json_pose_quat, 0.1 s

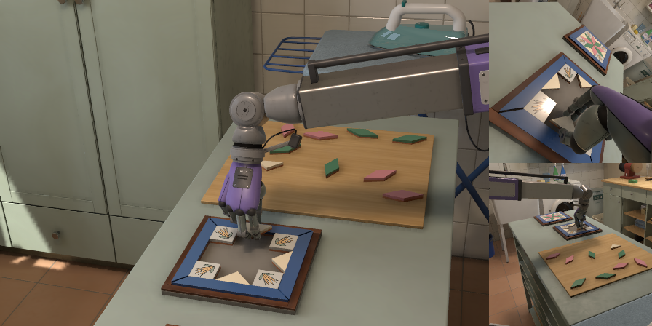R 738 196 43, 2 -24 -97, -10 97 -24, 21, tips 16 28 122, 24 63 123, 6 65 122, -8 28 64, -17 31 56. Base. Camera 286 1260 814, 35 -80 -48, -92 -38 -4
{"arm": {"position": [0.738, 0.196, 0.043], "rotation": [0.005, -0.050, 0.992, -0.119], "gripper": 0.021, "thumb": [0.016, 0.028, 0.122], "index": [0.024, 0.063, 0.123], "middle": [0.006, 0.065, 0.122], "ring": [-0.008, 0.028, 0.064], "little": [-0.017, 0.031, 0.056]}, "base": [0.000, 0.000, 0.000]}

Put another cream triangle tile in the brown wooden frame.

{"arm": {"position": [0.738, 0.197, 0.040], "rotation": [0.006, -0.056, 0.991, -0.122], "gripper": 0.007, "thumb": [0.016, 0.039, 0.118], "index": [0.023, 0.057, 0.121], "middle": [0.006, 0.060, 0.120], "ring": [-0.008, 0.028, 0.063], "little": [-0.016, 0.031, 0.057]}}
